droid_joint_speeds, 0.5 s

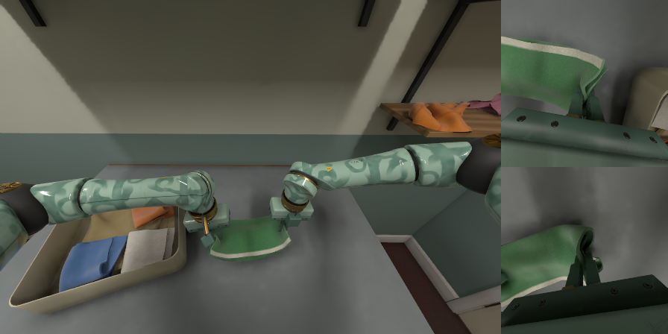R joints 101 30 -116 107 -112 71 53, 435 -100 74, 0 11 -99, 7 -99 -11, 7. L joints 81 36 -93 114 102 -93 112, 408 102 75, 1 -11 -99, -9 99 -11, 8. Torso joints 334. Base. Head 0 40. Camera 153 0 560, 77 0 -64, 0 -100 0

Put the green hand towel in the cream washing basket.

[0.26, 0.07, 0.12, 0.11, 0.18, 0.23, -0.12, 0.95, 0.32, 0.03, 0.05, 0.12, 0.40, -0.16, 0.13, 0.95, 0.000, 0.000, 0.000, 0.000, 0.00, 0.00]
